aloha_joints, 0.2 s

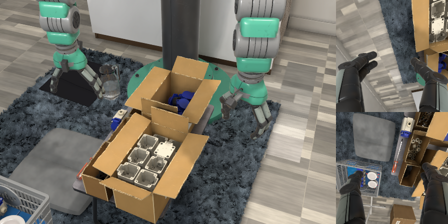R joints 3 25 -5 19 5 9 -92, 662 -191 527, 0 0 -100, -8 100 0, 126, tips 0 -75 146, 12 74 147, -12 74 147. L joints 5 28 2 11 -1 18 51, 767 305 581, 0 0 -100, -52 -85 0, 74, tips 0 51 146, 12 -41 147, -12 -41 147. Camera 1454 277 1236, -72 -17 -68, -21 98 -2
[0.080, 0.481, 0.033, 0.189, -0.016, 0.313, 0.889, 0.59, 0.000, 0.051, 0.146, 0.012, -0.041, 0.147, -0.012, -0.041, 0.147, 0.054, 0.441, -0.084, 0.332, 0.086, 0.164, -1.614, 1.00, 0.000, -0.075, 0.146, 0.012, 0.074, 0.147, -0.012, 0.074, 0.147]

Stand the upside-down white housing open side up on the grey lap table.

[0.084, 0.484, 0.001, 0.193, -0.006, 0.305, 0.793, 0.44, 0.000, 0.042, 0.146, 0.012, -0.029, 0.147, -0.012, -0.029, 0.147, 0.054, 0.441, -0.083, 0.332, 0.087, 0.164, -1.615, 1.00, 0.000, -0.075, 0.146, 0.012, 0.074, 0.147, -0.012, 0.074, 0.147]
